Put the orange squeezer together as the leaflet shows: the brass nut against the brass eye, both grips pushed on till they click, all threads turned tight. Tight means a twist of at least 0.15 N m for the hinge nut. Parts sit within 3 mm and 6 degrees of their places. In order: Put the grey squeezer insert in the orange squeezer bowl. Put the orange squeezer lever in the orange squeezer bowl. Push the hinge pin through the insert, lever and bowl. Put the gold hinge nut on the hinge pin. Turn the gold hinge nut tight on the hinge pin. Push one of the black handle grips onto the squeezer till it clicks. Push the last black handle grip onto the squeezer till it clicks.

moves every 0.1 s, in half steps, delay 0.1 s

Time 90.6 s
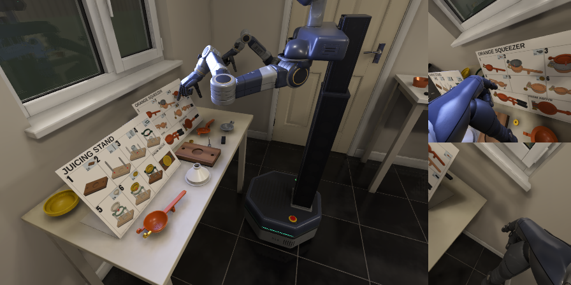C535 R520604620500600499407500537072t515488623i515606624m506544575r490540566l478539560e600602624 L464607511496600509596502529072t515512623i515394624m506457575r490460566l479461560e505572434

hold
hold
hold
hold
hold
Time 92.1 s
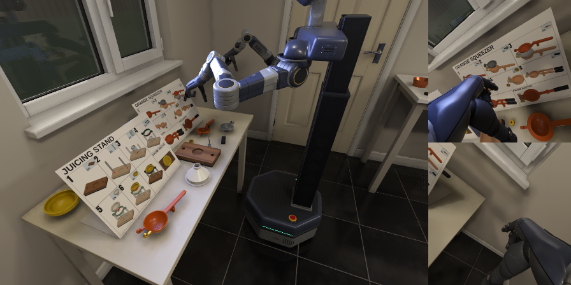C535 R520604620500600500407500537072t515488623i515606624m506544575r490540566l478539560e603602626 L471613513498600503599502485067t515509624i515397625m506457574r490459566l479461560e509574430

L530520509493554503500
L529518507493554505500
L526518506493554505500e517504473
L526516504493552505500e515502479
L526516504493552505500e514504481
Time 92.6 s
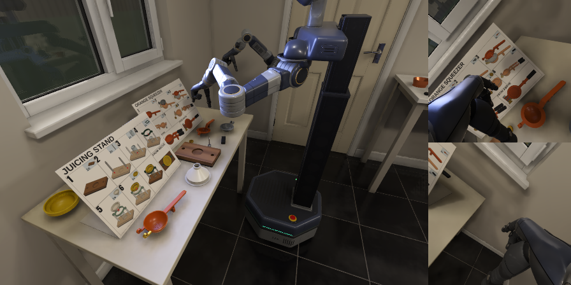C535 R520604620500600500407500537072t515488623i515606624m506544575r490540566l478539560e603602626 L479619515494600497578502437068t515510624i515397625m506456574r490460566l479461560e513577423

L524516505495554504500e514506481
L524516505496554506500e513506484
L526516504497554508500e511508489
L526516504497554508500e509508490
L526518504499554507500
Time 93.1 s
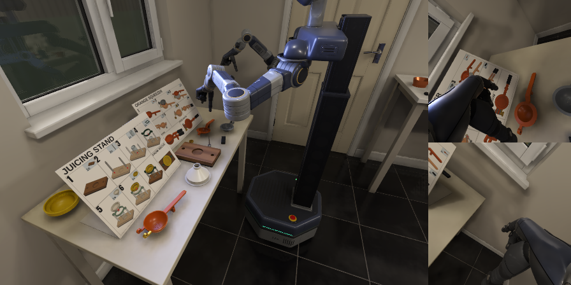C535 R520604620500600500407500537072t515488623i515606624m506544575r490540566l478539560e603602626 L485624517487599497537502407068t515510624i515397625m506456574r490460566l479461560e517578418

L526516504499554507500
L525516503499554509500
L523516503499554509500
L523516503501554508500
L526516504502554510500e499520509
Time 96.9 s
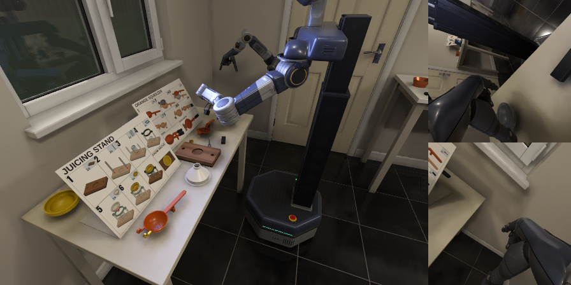C535 R520604620500600500407500537072t515488623i515606624m506544575r490540566l478539560e603602626 L515651531509589545402500520068t515510624i515397625m506456574r490460566l479461560e510598445

L519496572500502500500e487494566
L515512552
L507522523503502501500
L502522504
L501510497500500500500
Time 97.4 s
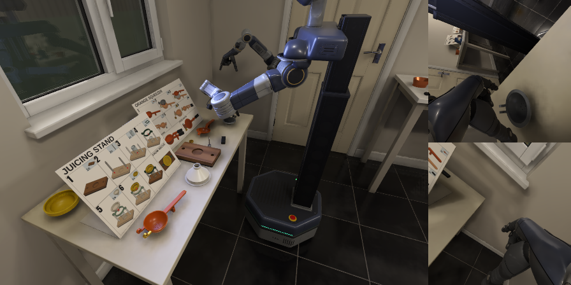C535 R520604620500600500407500537072t515488623i515606624m506544575r490540566l478539560e603602626 L518652545510589544402500522068t515510624i515397625m506456574r490460566l479461560e507598459

hold
hold
hold
L502510499
L502520499
L502528499
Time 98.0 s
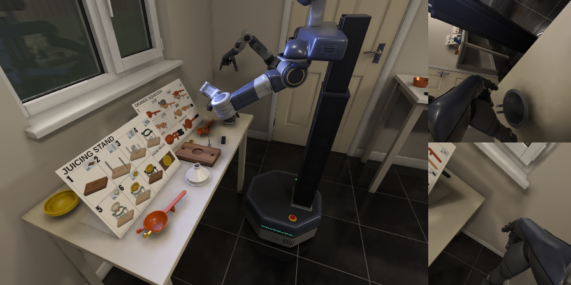C535 R520604620500600500407500537072t515488623i515606624m506544575r490540566l478539560e603602626 L518655545510589544402500522068t515510624i515397625m506456574r490460566l479461560e508599459

L501532497
L501528497
L501522497
L501512497e499500503
Le497496503
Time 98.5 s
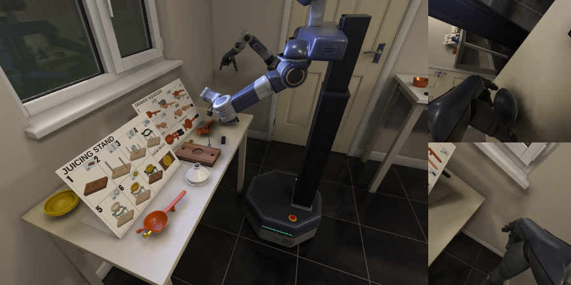C535 R520604620500600500407500537072t515488623i515606624m506544575r490540566l478539560e603602626 L518662545510589544402500522068t515510624i515397625m506456574r490460566l479461560e510602460

hold
hold
Lt500494501i500507501
Li500508501
Lt500494500
Lt500496500i500503500
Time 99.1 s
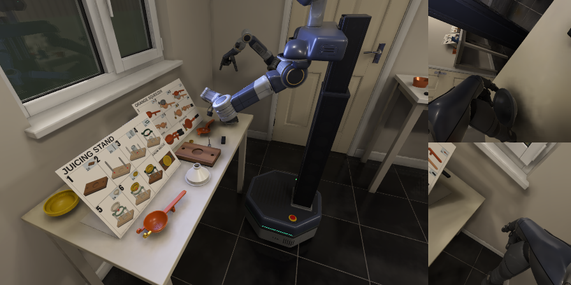C535 R520604620500600500407500537072t515488623i515606624m506544575r490540566l478539560e603602626 L518662545510589544402500522060t515505625i515404626m506456574r490460566l479461560e509602460

Lt500497500
Li500502500
Lt500496501i500505501m500500497r500500497l501499498
Ll501500497
Lt500495501i500505501m500500497r500500497l501500497
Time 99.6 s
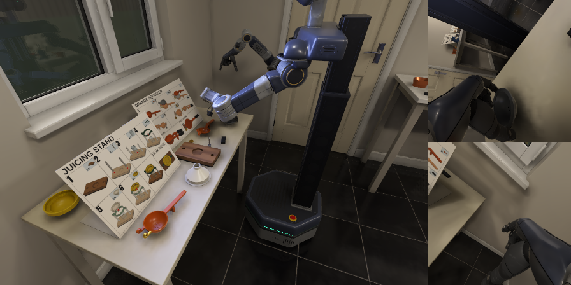C535 R520604620500600500407500537072t515488623i515606624m506544575r490540566l478539560e603602626 L518662545510589544402500522056t515502625i516406626m506456574r490460565l479461559e509602460

Lm500500497r500500497l500500498
Lm500500497l500499498
L502496499m500500497r500499498
L501484497
L498470490502496499500
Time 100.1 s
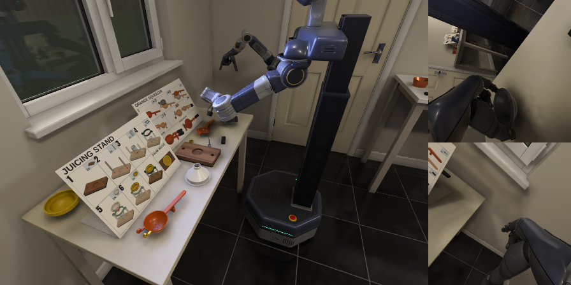C535 R520604620500600500407500537072t515488623i515606624m506544575r490540566l478539560e603602626 L518662545510589544402500522055t515502625i515407626m506456568r490459561l479460555e509602460

L488458466502486499500
L476452438500476500500e505488420
L471454419500468500500e517488400
L469458411502464499500e530492394
L467458410502464499500e540492399
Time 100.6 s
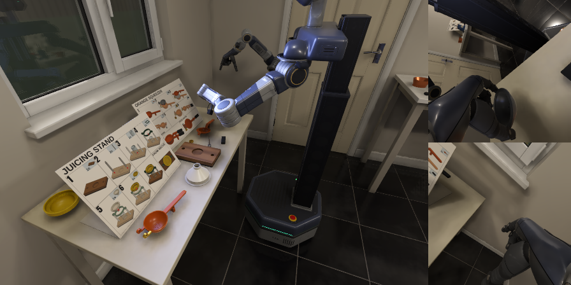C535 R520604620500600500407500537072t515488623i515606624m506544575r490540566l478539560e603602626 L512650531500589546400500501055t515502625i515407626m506456568r491459561l479460555e511599444

L467460410499462498500e546492407
L467464410499460498500e554492412
L467468410500458500500e563494417
L466474408500454500500e571496425
L465482406500452500500e575498432
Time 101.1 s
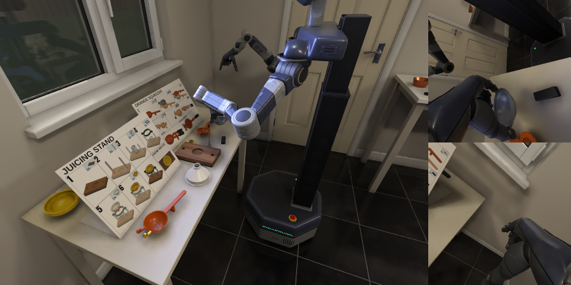C535 R520604620500600500407500537072t515488623i515606624m506544575r490540566l478539560e603602626 L503641508485589544406500467055t515502625i515407626m506456567r491459561l479460555e526597417

L465488406500450500500e579502441
L466494408500448500500e579502452
L465498411500446500500e580504462
L466500412500446500500e575506471
L466500412500448500500e569506478
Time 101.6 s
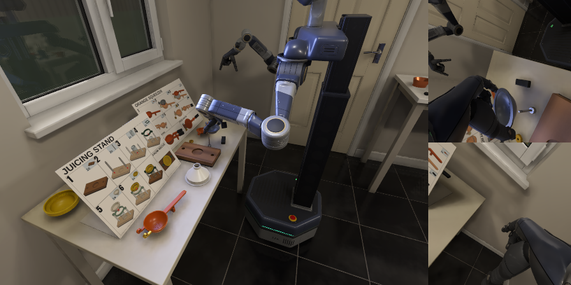C535 R520604619500600500407500537072t515488623i515606624m506544575r490540566l478539560e603602626 L491638479464588530437501423055t515502625i515407626m506456567r491459561l479460555e548598401

L466500412500448500500e564504482
L466498412500446500500e557500487
L466500412501446502500e553500491
L464500413501446502500e545500494
L464498413500446500500e535500496
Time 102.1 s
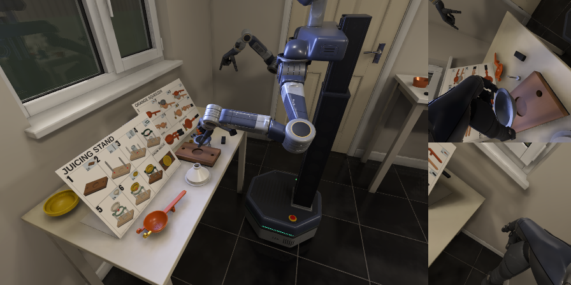C535 R520604619500600500407500537072t515488623i515606624m506544575r490540566l478539560e603602626 L481638456454588512478502402055t515502625i515407626m506456567r491459561l479460555e566599397

L464496413498448501500e526496496
L464498413498448501500e524494494
L464496413501446502500e517492495
L464496413501446502500e511490495
L463496411498446501500e502488495
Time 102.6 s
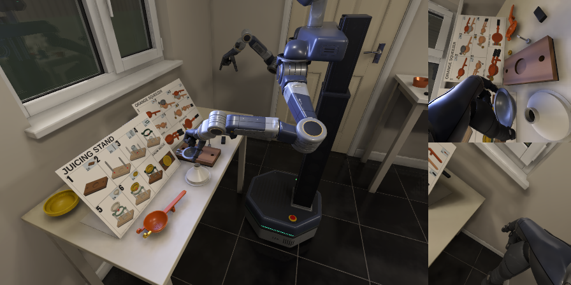C535 R520604619500600500407500537072t515488623i515606624m506544575r490540566l478539560e603602626 L470638428455588486534502406055t515502625i515407626m506456567r491459561l479460555e573598395

L460494410498446501500e493486494
L459496411499448503500e487486495
L460502408499450503500e479486496
L460508408498452501500e471488497
L460510408498454501500e463492500
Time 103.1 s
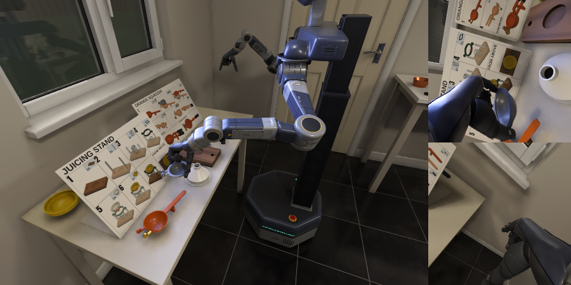C535 R520604619500600500407500537072t515488623i515606624m506544575r490540566l478539560e603602626 L459638402467588466575502434055t515502625i515407626m506456567r491459561l479460555e571594394

L460514408498456501500e458494502
L459516407498458501500e450494506
L459518407496460502500e443492509
L460520410496460502500
L464526420498464501500
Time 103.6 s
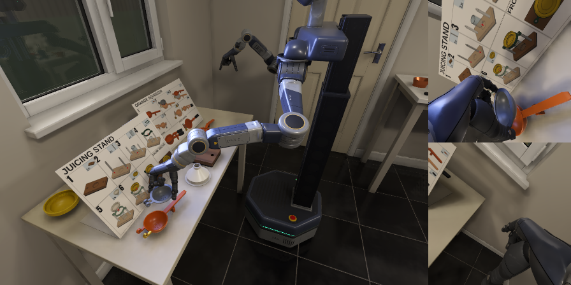C535 R520604619500600500407500537072t515488623i515606624m506544575r490540566l478539560e603602626 L449643378482588455594502466055t515502625i515407626m506456567r491459561l479460555e559592395

L470534434498472501500
L482536462498484501500
L495532487498494501500
L502518499
hold
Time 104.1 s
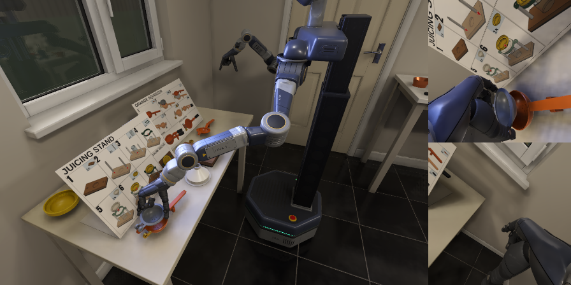C535 R520604619500600500407500537072t515488623i515606624m506544575r490540566l478539560e603602626 L442652363492587452599502488055t515502625i515407626m506456567r491459561l479460555e547593400

hold
L501498502
hold
L503498501497500499500
L505500502493498499500
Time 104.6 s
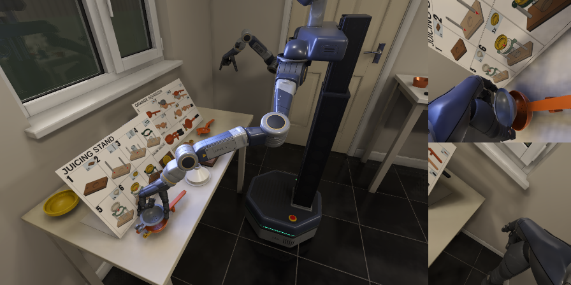C535 R520604619500600500407500537072t515488623i515606624m506544575r490540566l478539560e603602626 L442652363492587452599502487055t515502625i515407626m506456567r491459561l479460555e546594400

L505504502488496498500
L505510502489496500500e497498499
L503512503494498500500
L503508501
hold
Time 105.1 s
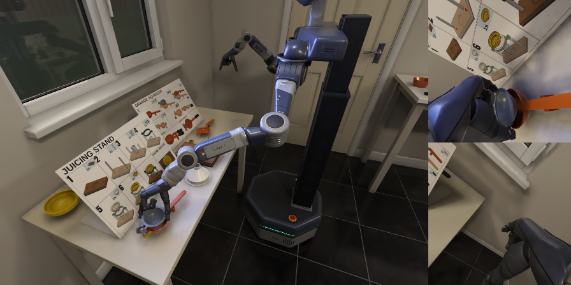C535 R520604619500600500407500537072t515488623i515606624m506544575r490540566l478539560e603602626 L443655363494583445599500490055t515502625i515407626m506456567r491459561l479460555e547594400

hold
hold
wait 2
L503496501
hold
hold
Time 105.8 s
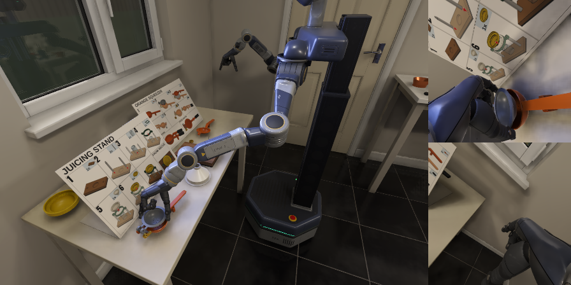C535 R520604619500600500407500537072t515488623i515606624m506544575r490540566l478539560e603602626 L443655363494583445599500490055t515502625i515407626m506456567r491459561l479460555e547594400

hold
L504498500498500501500
L504500500498502501500
L503502501498502501500
L501502502
L503502501
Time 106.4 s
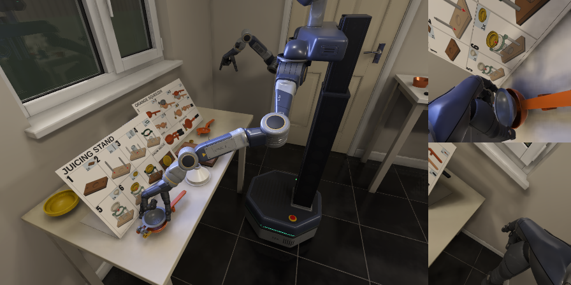C535 R520604619500600500407500537072t515488623i515606624m506544575r490540566l478539560e603602626 L443655363493583444599500489055t515502625i515407626m506456567r491459561l479460555e547594400

L506502498
L504502498
L503502501
L501504502
L501508502
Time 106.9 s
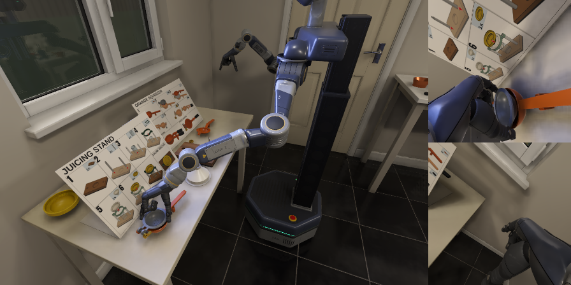C535 R520604619500600500407500537072t515488623i515606624m506544575r490540566l478539560e603602626 L443657363493583444599501489055t515502625i515407626m506456567r491459561l479460555e547595400

L501510502
L503508501
L503504501
hold
hold
